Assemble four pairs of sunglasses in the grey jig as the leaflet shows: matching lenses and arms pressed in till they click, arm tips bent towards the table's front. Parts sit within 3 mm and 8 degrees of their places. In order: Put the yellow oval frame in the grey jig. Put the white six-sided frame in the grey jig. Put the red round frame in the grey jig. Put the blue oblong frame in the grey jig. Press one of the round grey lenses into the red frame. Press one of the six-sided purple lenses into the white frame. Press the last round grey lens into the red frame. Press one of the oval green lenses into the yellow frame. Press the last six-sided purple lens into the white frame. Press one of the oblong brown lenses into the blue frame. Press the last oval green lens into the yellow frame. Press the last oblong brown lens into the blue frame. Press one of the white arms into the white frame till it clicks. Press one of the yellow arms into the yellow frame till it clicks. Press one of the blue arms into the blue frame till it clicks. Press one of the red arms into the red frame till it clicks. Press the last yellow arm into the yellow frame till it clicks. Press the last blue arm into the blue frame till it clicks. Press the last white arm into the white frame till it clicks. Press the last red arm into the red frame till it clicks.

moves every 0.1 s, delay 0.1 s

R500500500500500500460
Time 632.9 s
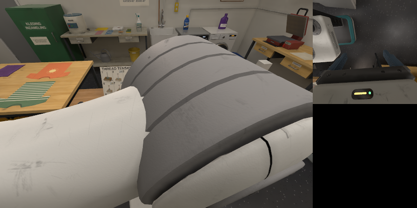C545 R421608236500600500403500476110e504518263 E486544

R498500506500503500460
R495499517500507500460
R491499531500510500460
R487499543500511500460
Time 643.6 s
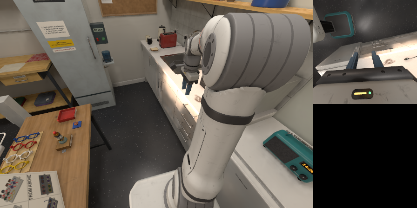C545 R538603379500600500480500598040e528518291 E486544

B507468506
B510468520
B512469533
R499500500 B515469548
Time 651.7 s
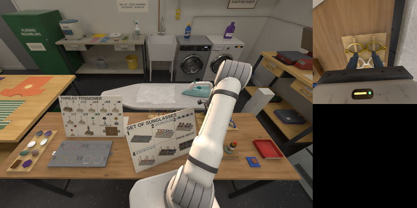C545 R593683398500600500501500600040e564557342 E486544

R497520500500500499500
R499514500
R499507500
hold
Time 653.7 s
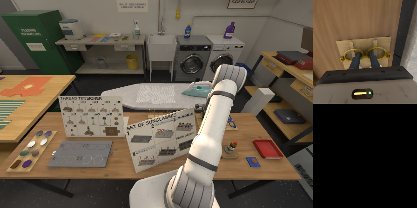C545 R592692399500600500501500600028e564562346 E486544

R498481500500499500500
R486469502500496500500
R472462503500493500500
R462459505500491500500
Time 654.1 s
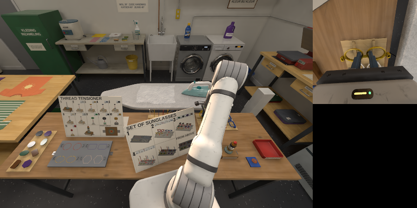C545 R588683399500600500497500600022e562557343 E486544

R458460505500490501500
R456462505500490501500
R455463505500491500500
R453466503500491500500
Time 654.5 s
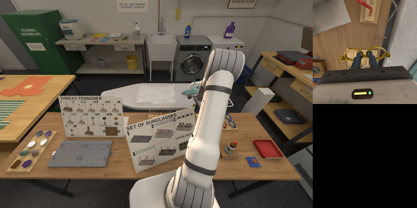C545 R571666401500600500483500599022e550545338 E486544

R452468502499491501500
R450474500499491501500
R447478497500491500500
R445484494500490500500
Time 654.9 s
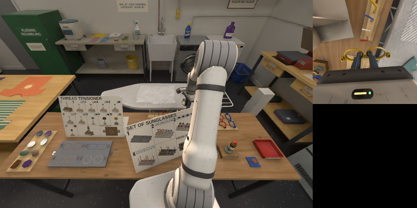C545 R550654402500600500471500596022e538537332 E486544

R445487490500490501500
R445490488500491501500
R445491486500491501500
R445491484499491500500
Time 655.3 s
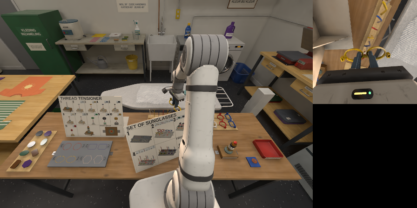C545 R527649398500600501458500591022e527532326 E486544

R446490482499491500500
R446490481500490501500
R446491481500490501500
R447491480500491501500
